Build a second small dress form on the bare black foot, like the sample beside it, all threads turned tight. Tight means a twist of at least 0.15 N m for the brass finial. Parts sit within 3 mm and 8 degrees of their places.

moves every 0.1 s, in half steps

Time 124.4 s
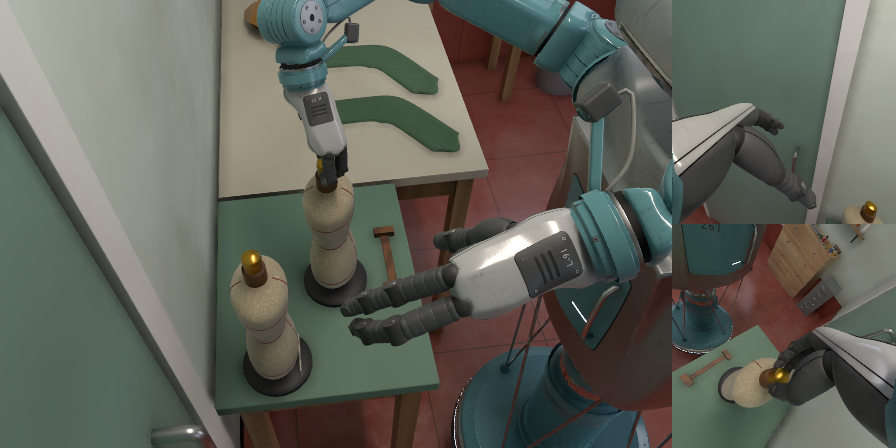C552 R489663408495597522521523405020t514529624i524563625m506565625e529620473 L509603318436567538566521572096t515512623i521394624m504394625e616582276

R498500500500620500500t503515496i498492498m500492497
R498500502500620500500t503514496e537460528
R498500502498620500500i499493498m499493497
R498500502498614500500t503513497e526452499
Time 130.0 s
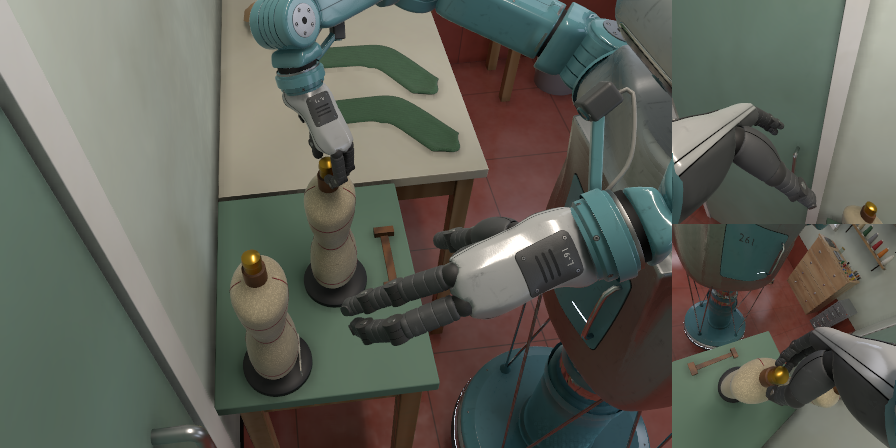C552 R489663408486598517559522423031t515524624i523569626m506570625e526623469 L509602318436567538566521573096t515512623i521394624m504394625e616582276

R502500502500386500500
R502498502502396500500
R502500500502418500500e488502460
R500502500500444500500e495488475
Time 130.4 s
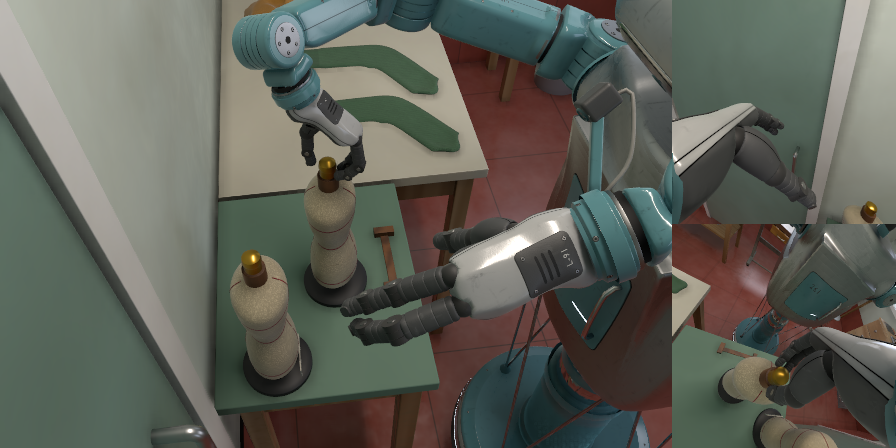C552 R489663408478598505595522476031t515524624i523569626m506570625e522624458 L509603318436567538566521572096t515512623i521394624m504394625e616582276

R500500502500470502500
hold
R500500500
hold
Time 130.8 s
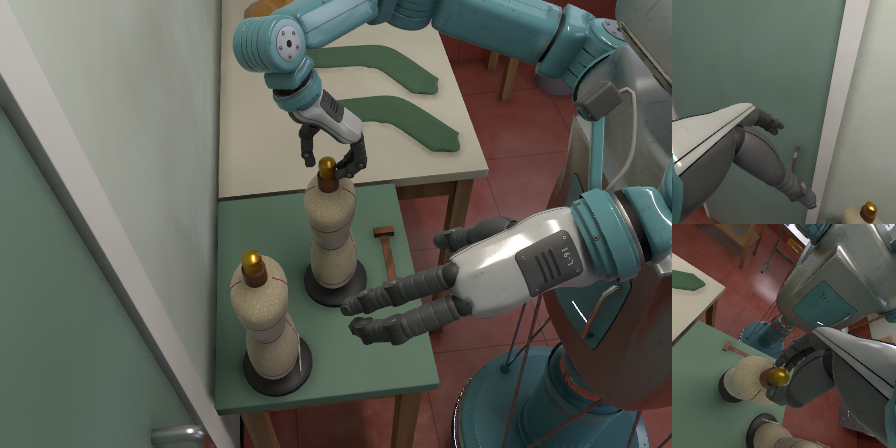C552 R489663408477597503596523485031t515524624i523569626m506570625e522622457 L509603318436567538566521572096t515512623i521394624m504394625e616582276

hold
R500500500500504500500t500505500i500494500m500495500
R500500500500506500500
R500500500500506500500t500505500i500495500m500495500
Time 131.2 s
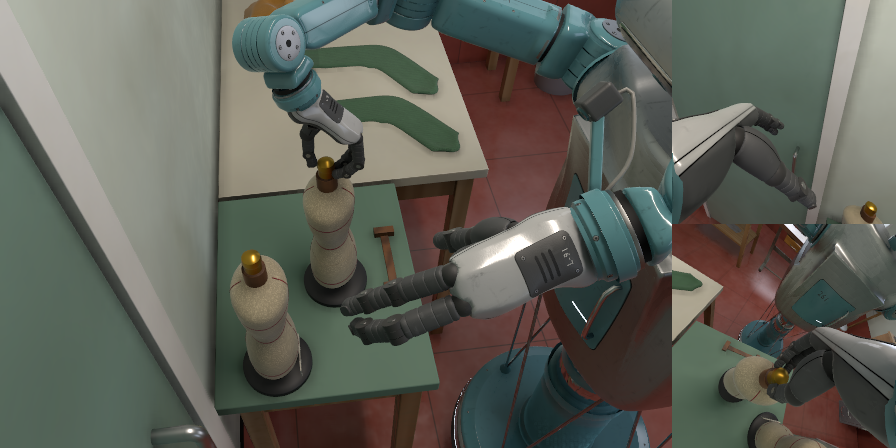C552 R489663408477597504596523482023t515527624i524565626m506566626e522622457 L509603318436567538566521572096t515512623i521394624m504394625e616582276

R500500500500510500500t500501500m500499500
R500500500500528500500t501509497i499495498m500496498
R498500498500550500500t502518494i499491496m499492496
R498500498500576500500t502521493i499490496m499491496e513492532
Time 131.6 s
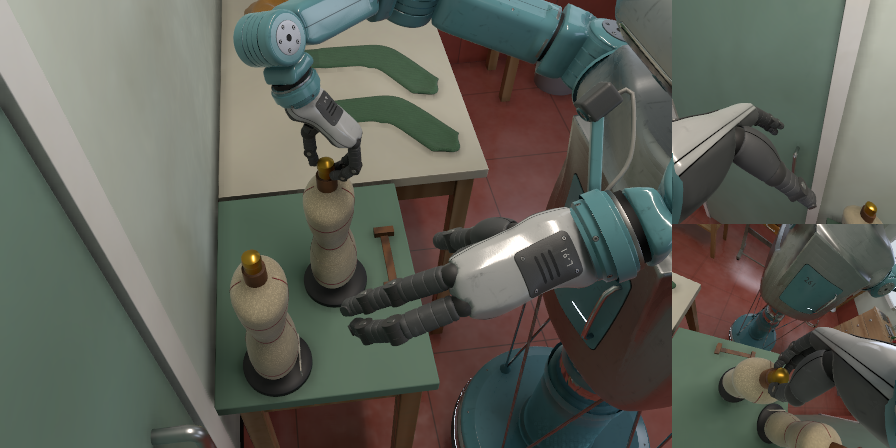C552 R489663408479597510588523458020t515529624i524563625m506565625e523623459 L509603318436567538566521572096t515512623i521394624m504394625e616582276

R498500498500596500500i499490497m500490496
R498498500500608500500t503522493i498489497m500489496
R496498500500614500500t503523492e528482554
R496500500500616500500t503522493i498490497
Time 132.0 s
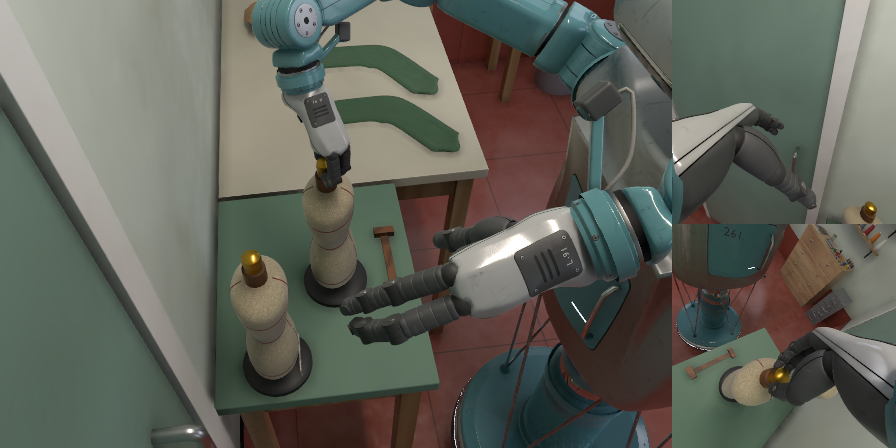C552 R489663408492597522533523408019t514530624i524563625m506565625e527620470 L509602318436567538566521572096t515512623i521394624m504394625e616582276

R498500500500618500500t503520494i498491497
R498500500500618500500t503518494m500490496e536472540
R496500500500616500500t503516495i499492497m500491496
R498500502500616500500t503514496i499493498m500492497e533454514
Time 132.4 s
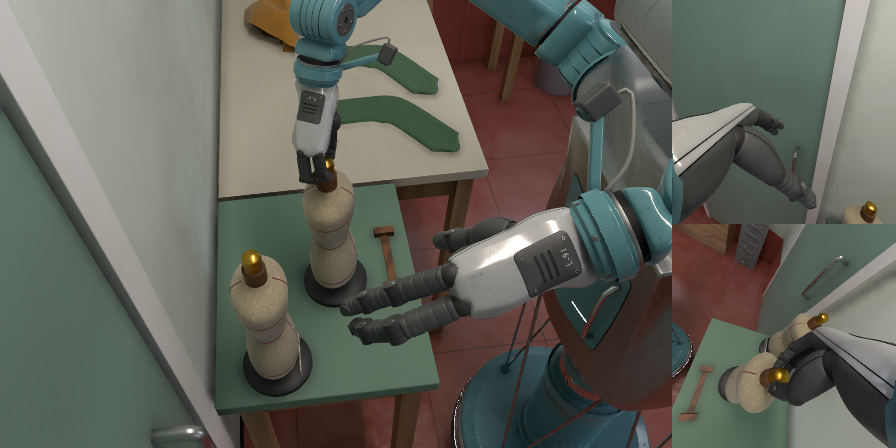C552 R489663408511597521454523414019t515530624i524563625m507565625e534614478 L509603318436567538566521572096t515512623i521394624m504394625e616582276

R498498502500618500500
R498498502500618500500t503513496i498494498
R498500502500612502500m499493497e517448472
R498500502500586502500
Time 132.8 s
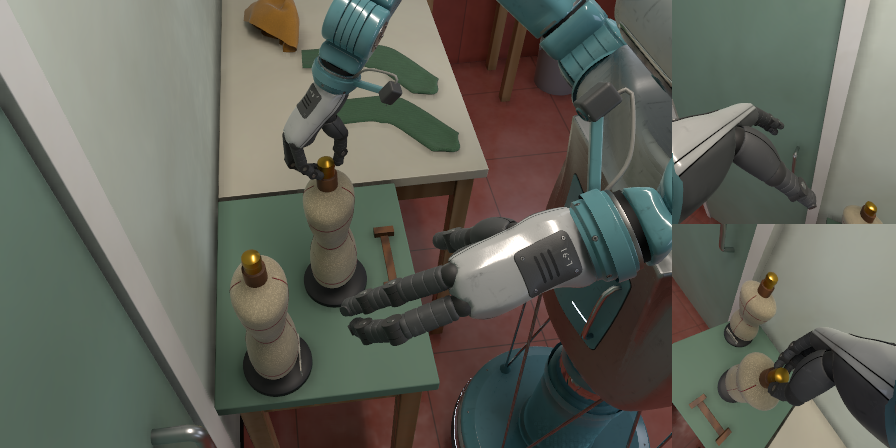C552 R489663408522597507406523473020t515529624i523563625m506565625e539604475 L509603318436567538566521572096t515512623i521394624m504394625e616582276

R500498502500558502500
R500500500500492500500t502516495i499491498m500491497
hold
Rt501517495i499490497m500491497
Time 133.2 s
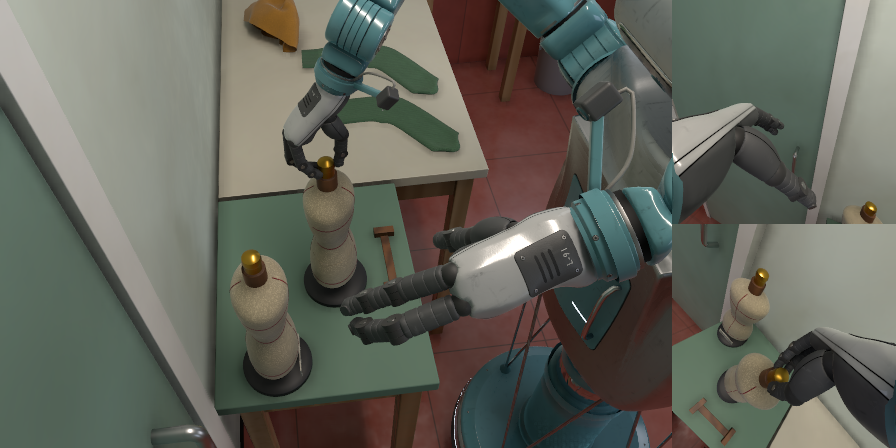C552 R489663409522597506406522476019t516530624i524563625m506564625e539603474 L509602318436567538566521572096t515512623i521394624m504394625e616582276

hold
hold
hold
R500500502500498500500t500514496i499493498m500493497
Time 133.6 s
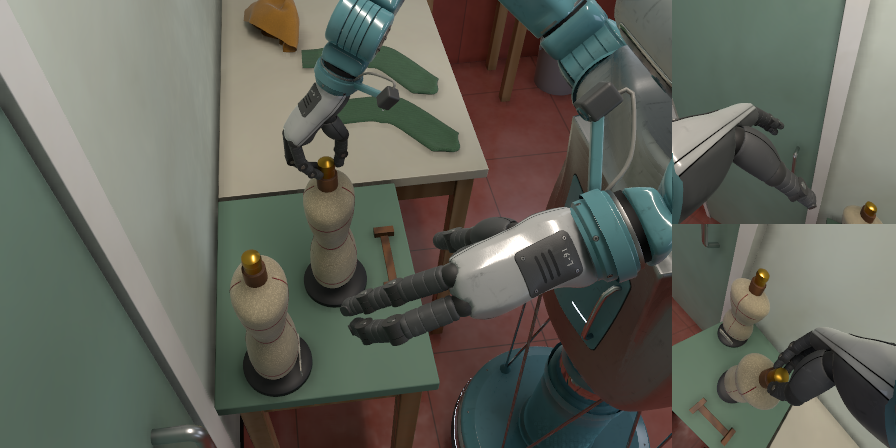C552 R489663408521597506406522475019t516529624i524563625m506564625e539603474 L509603318436567538566521572096t515512623i521394624m504394625e616582276

R500500500500494500500t500505499i499497499m500497499
R500500498500484500500t500499500i500501500m500501500
R502500498498476500500t500499500i500501500
R502500500498474498500t500499500i500502500m500502500e501508510
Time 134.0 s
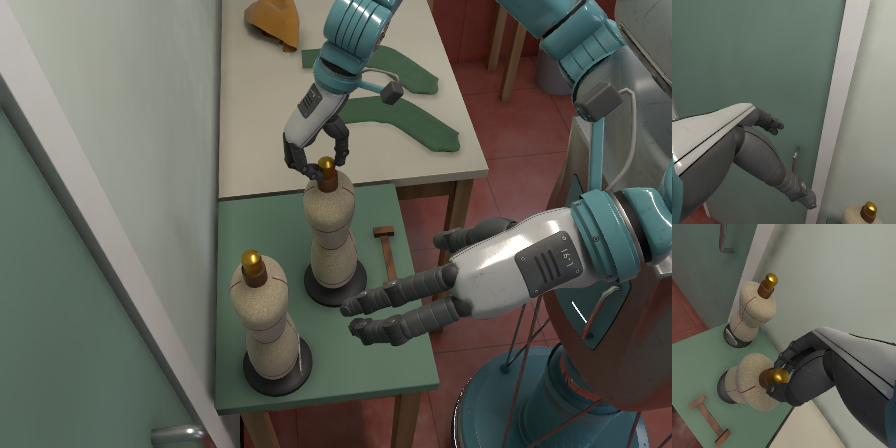C552 R489663408521597508410522464023t517527624i524565625m506566625e539604476 L509603318436567538566521572096t515512623i521394624m504394625e616582276

R502500500498478498500t500498500i500502500m500503500
R500498500500488500500t500497500i500503500m500504500
R500500500
Ri500503500
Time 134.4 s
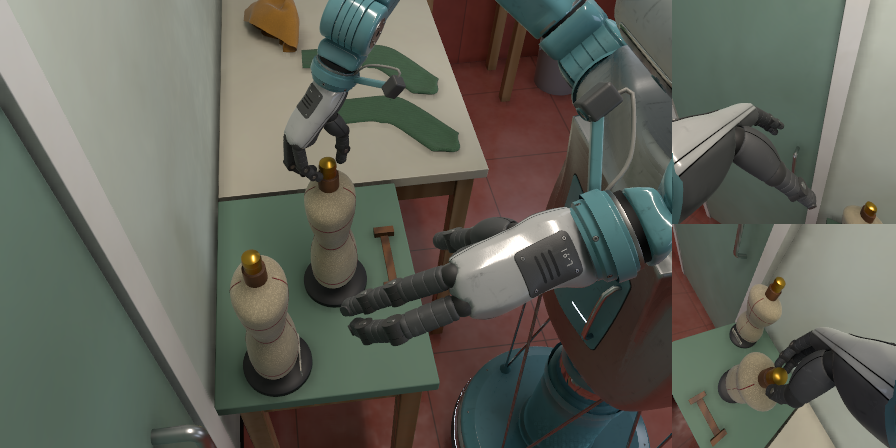C552 R489663408520597510413523457029t516525624i524568625m506570625e539605477 L509603318436567538566521572096t515512623i521394624m504394625e616582276

Rt499499500
hold
hold
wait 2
R500500500500502500500t499505500i500495500m500495500
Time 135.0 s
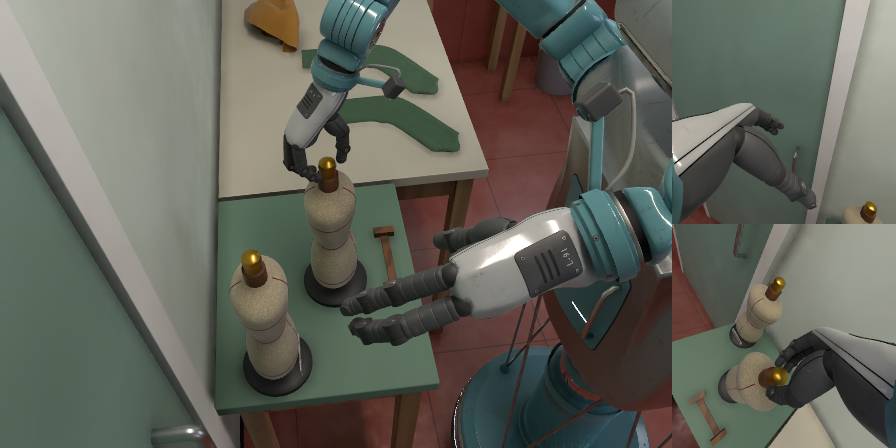C552 R489663408520597510413523457031t516524624i524569625m506570625e539605476 L509603318436567538566521572096t515512623i521394624m504394625e616582276

R500500500500504500500
R500500500500506500500i500495500m500495500
R500500500500508500500t500504500m500495500
R500500500500508500500t501504499i499497499m500498499
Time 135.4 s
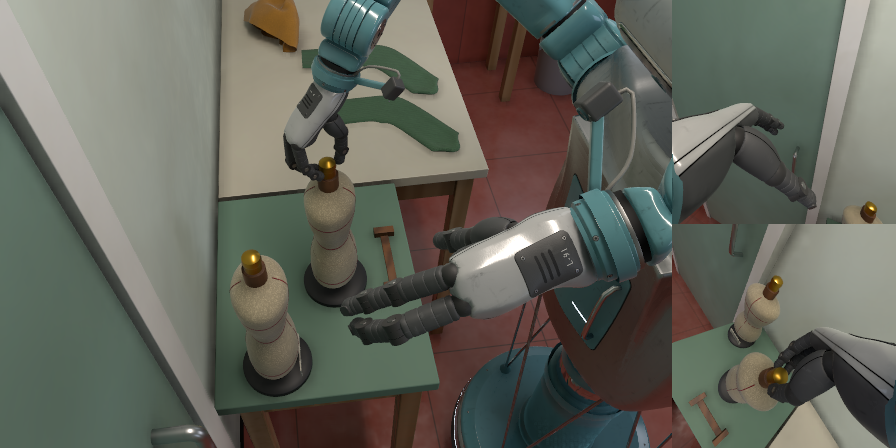C552 R489663408521597509411523461022t515528624i524565626m506564626e539605476 L509603318436567538566521572096t515512623i521394624m504394625e616582276

R500500500500510500500t502516495i498492497m500494497
R500500500500520500500t503526491i498487496m500489495
R500500502500534500500t504528489i498486495m499487494
R500500502500544500500t504528489i498485495m499486494
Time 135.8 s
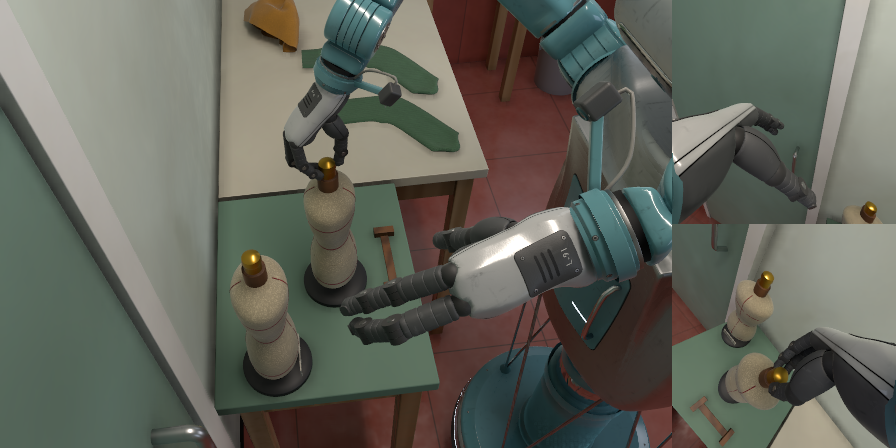C552 R489663408522597506406523474019t514530624i524564625m506564625e539603475 L509603318436567538566521572096t515512623i521394624m504394625e616582276

R500498502500548500500e505474476
R500498500500544500500
R500500500500538500500 L500502500
R500500500500522500500
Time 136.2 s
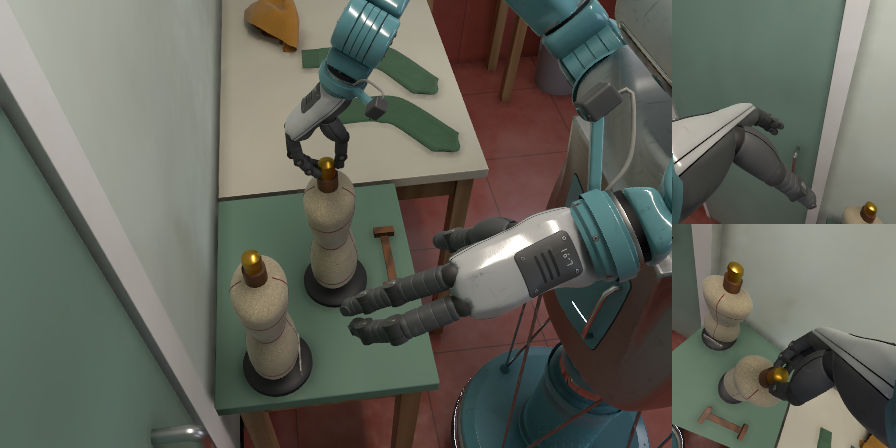C552 R489663408522597499403522504019t514530624i524563625m506564625e540599471 L509603318436567538566521573096t515512623i521394624m504394625e616582276

hold
hold
R500500502500514498500
R502500502502526498500t505526490e495498487
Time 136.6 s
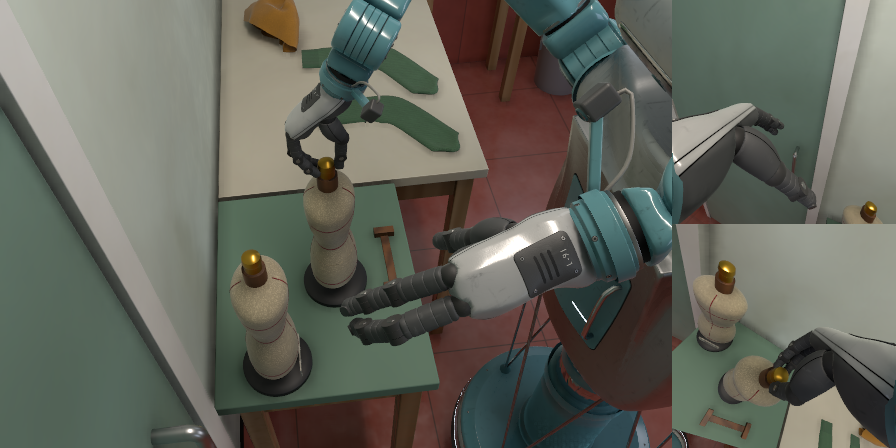C552 R489663408522597497403523511019t514530624i524563625m506564625e540598470 L509603318436567538566521572096t515512623i521394624m504394625e616582276

R502500500502530500500e491504489
R500500500500526500500
R500500502500516498500
hold
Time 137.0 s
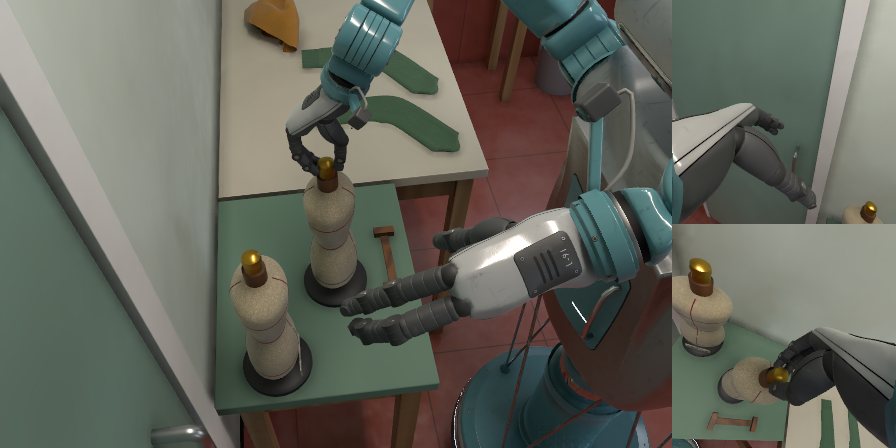C552 R489663408522597494407523528019t514530624i524563625m506564625e539599468 L509603318436567538566521572096t515512623i521394624m504394625e616582276

hold
R500498500500500500500
hold
R500500500500508500500
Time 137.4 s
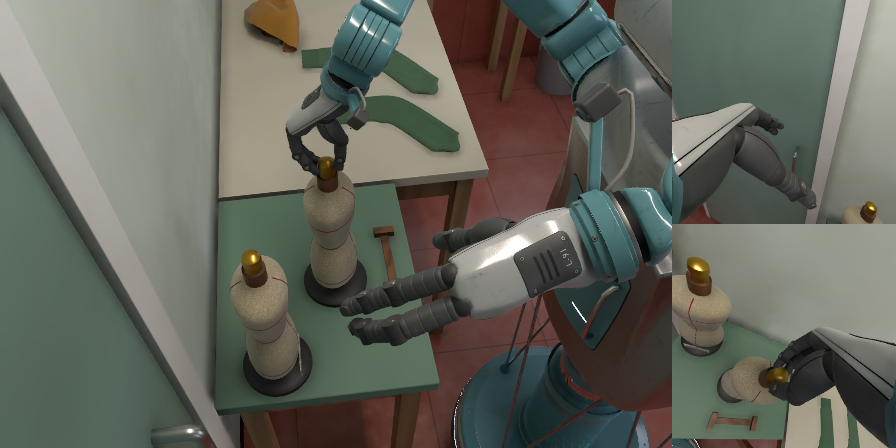C552 R489663409522597494407523529019t514530624i524563625m506564625e539599468 L509603318436567538566521572096t515512623i521394624m504394625e616582276

R500500498500520500500
R500498498498528500500
R500498500498530500500
R500500502500522500500
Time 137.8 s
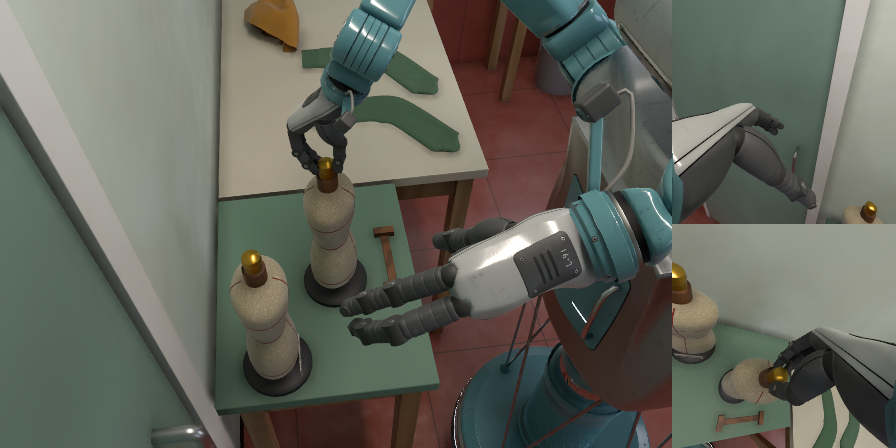C552 R489663408520597489414523545019t514530624i525563625m506564625e538598465 L509603318436567538566521572096t515512623i521394624m504394625e616582276

R500500500500512500500
hold
R500498500500500500500
hold
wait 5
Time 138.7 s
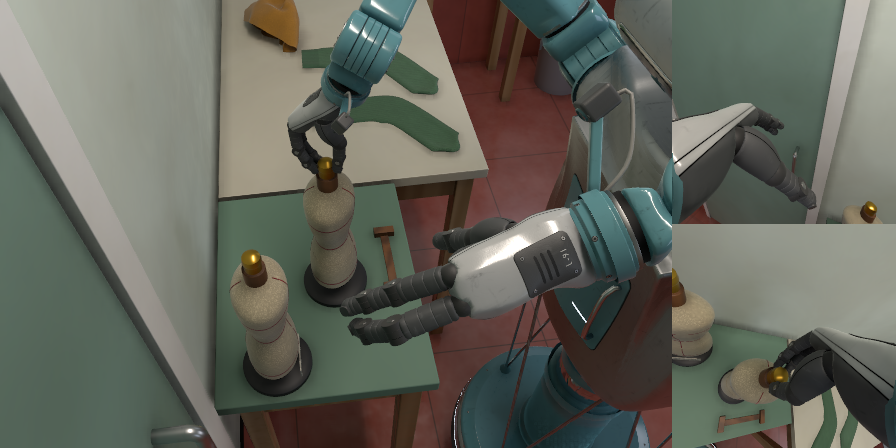C552 R489663408519597489415522548019t514530624i525564625m506564625e538597464 L509603318436567538566521572096t515512623i521394624m504394625e616582276

R502498500500514500500
R502498500500528500500
R500498500500532498500
R500498500500528498500
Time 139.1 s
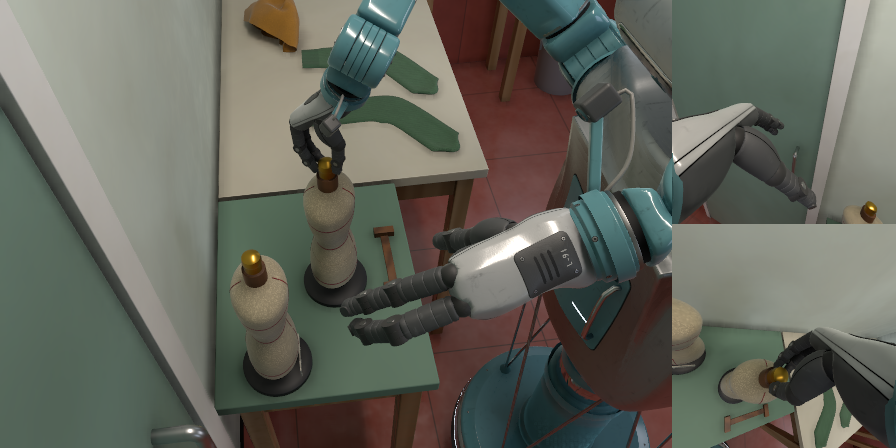C552 R489663408517597486425523562019t514530624i525563625m506564625e538596462 L509603318436567538566521572096t515512623i521394624m504394625e616582276

R500498500500516500500
hold
hold
R502498500500514500500t506526490e503492488
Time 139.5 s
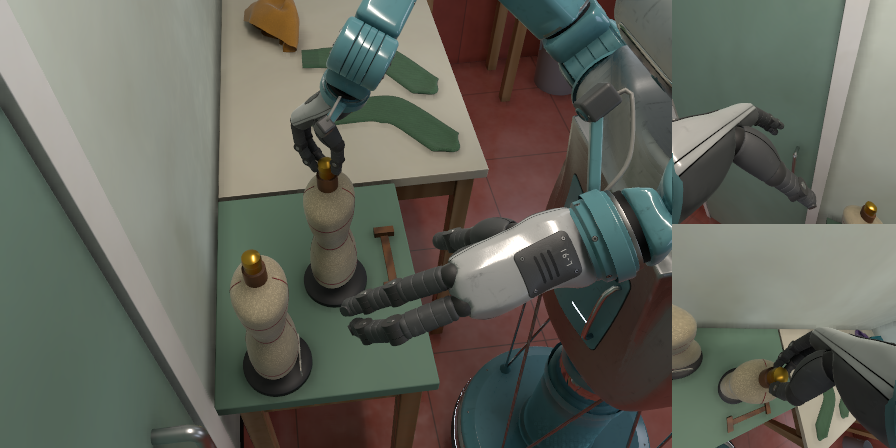C552 R489663408516597485428522566019t514530624i525563625m506564625e537596460 L509603318436567538566521572096t515512623i521394624m504394625e616582276

R502498502500526498500
R502498502500530498500e493502487
R500498500500526500500e486514496
R500498500500516500500
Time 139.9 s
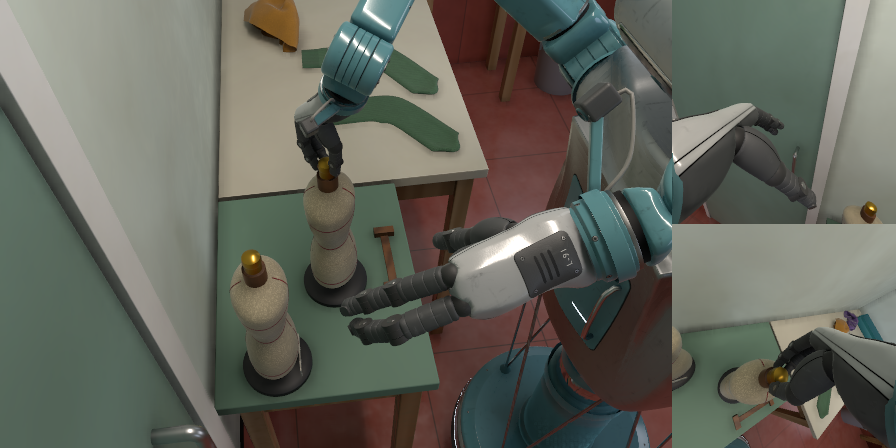C552 R490663408513597482442522578019t514530624i525563625m506564625e536596458 L509603318436567538566521572096t515512623i521394624m504394625e616582276

hold
hold
R500498500500512500500
R500498500498526500500
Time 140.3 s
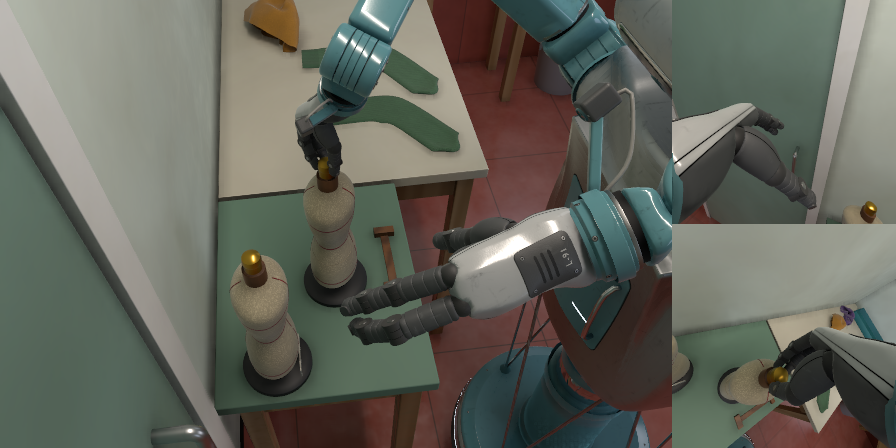C552 R489663408512597481448522582019t514530624i525563625m506564625e536597457 L509603318436567538566521572096t515512623i521394624m504394625e616582276

R500498500498530500500
R500498500500524500500
R500498500500514500500
hold
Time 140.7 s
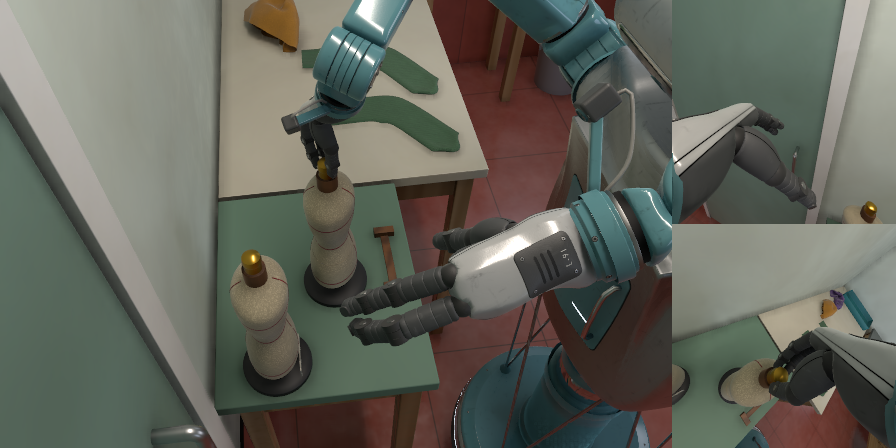C552 R489663408509597479460523589019t514530624i525563625m506564625e535597455 L509603318436567538566521572096t515512623i521394624m504394625e616582276

hold
R502498500500516500500t507526490
R502498500500528500500
R502498500500522498500
